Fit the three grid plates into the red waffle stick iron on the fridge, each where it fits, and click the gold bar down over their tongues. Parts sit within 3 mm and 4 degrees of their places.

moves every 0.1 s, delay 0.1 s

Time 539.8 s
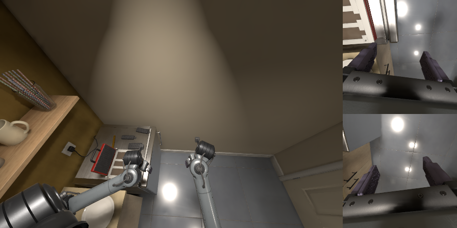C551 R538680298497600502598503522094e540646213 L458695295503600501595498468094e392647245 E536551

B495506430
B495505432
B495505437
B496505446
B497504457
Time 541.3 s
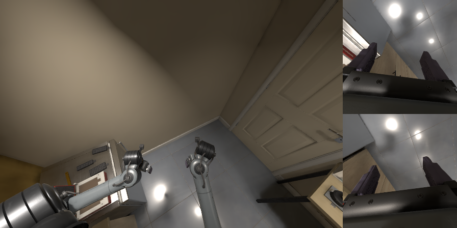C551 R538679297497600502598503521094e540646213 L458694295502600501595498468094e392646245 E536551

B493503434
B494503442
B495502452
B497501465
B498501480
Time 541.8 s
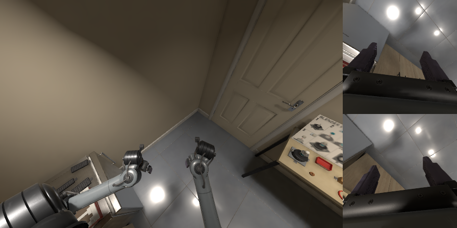C551 R537679297497600502598503521094e538645212 L457694295502600501594498467094e390645247 E536552

hold
hold
hold
hold
hold
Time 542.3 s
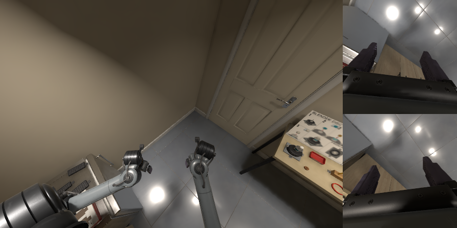C551 R538681300497600502597503524094e542647213 L458695295503600501595498470094e394647246 E536551

E505500
E525499
E557498
E590496
E615495
E625494
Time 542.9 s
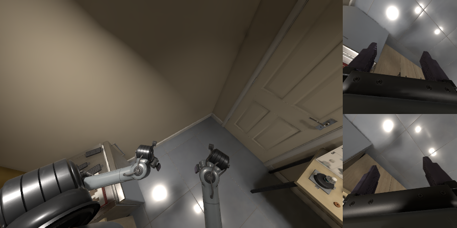C551 R549680292497600503600503505094e537646206 L470695302503600501588498453094e397646266 E551551

E619495
E596496
E562498
hold
hold
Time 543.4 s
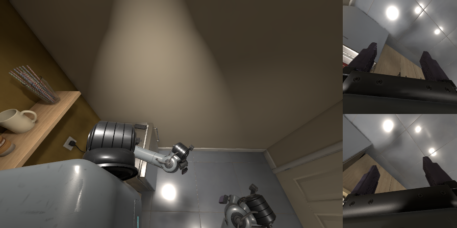C549 R574679254499600504585503448094e515645190 L515694308503600499546498411094e434645319 E582550

hold
hold
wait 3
L501500501500501500500
L503500502502504500500
L507500504504508499500
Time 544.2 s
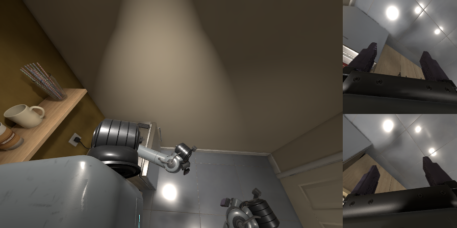C549 R574679251499600504583503444094e513645190 L518694307503600499541498409094e438645322 E583550

L511501508506513499500
L515501510509518499500
L520500512511523498500e510498511
L525499513513527498500e511498511
L529499512515531498500
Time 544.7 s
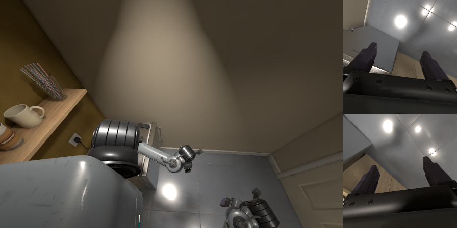C549 R575679251499600504583503444094e513645190 L525694312507599512513511402094e442645327 E583550

L533499513517536499500
L536498512518539500500
L538498509519542501500
L539499506521546502500
L538501504522549504500
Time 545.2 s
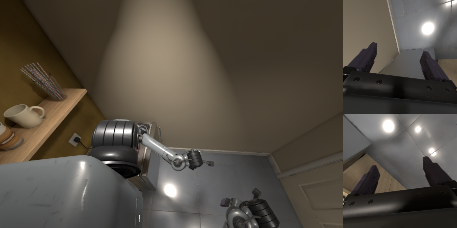C549 R575679251499600504583503444094e513645190 L544693318524591534449541424094e453641338 E583550

L535505503523550506500e515484522
L529509501523551509500e516480525
L522513502523552512500e516478524
L513519504522552515500e514477522
L501524510521550518500e512474523
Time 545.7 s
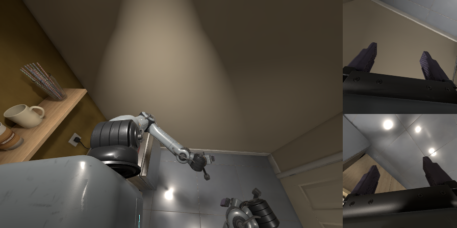C549 R575679251500600504583503444094e513645190 L562697320548580537412543520094e464631351 E583550

L490527519520549521500e511472522
L479528528519547524500e510470521
L467527538517543527500e508469520
L456523547515539530500e506469518
L446518554512535532500e504469516
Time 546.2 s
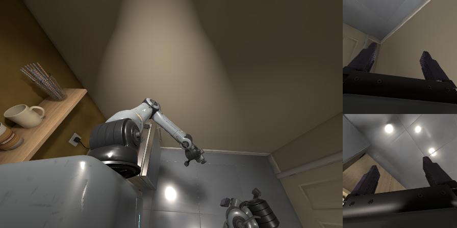C549 R575679251499600504583503444094e513645190 L554711332541587526461491592094e471615363 E583550

L437512558508530533500e502470514
L427506560504525535500e498473512
L416502558499519536500e495477509
L413500548493511533500
L416499536489503528500
